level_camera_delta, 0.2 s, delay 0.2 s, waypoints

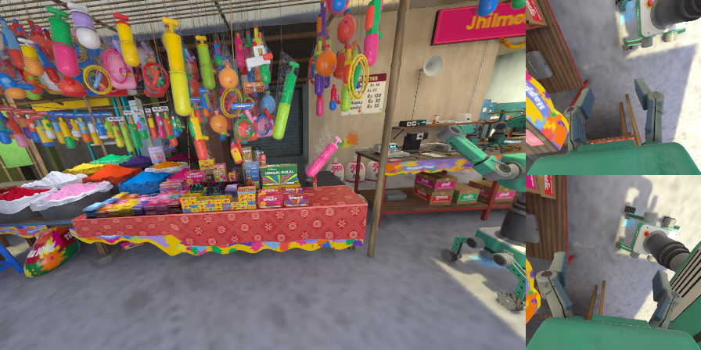R 1939 435 1490, 0 100 0, -2 0 -100, 116. L 1729 435 1495, 0 100 -1, -3 -1 -100, 64. Base. Camera 829, -2 31 95, 100 8 0

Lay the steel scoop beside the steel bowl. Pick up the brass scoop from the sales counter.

R500500500500500500500 B537420501
